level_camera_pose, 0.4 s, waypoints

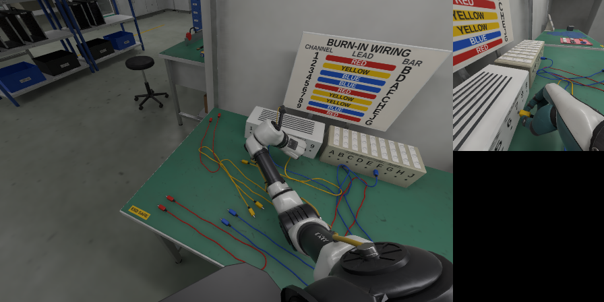R 298 562 555, 25 81 53, 91 0 -42, 1, tips 15 36 124, 16 58 125, 7 45 63, -10 42 56, -22 42 51. Base. Head -25 44. Camera 1435, 1 73 69, 100 -2 0
R575641389525581553591500458001t500500500i500500500m500500500r500500500l500500500 B500500500 E500500

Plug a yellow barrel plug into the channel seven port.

R575641390529581550587500450000t504529487i506471485r500501500l501499501 E501500
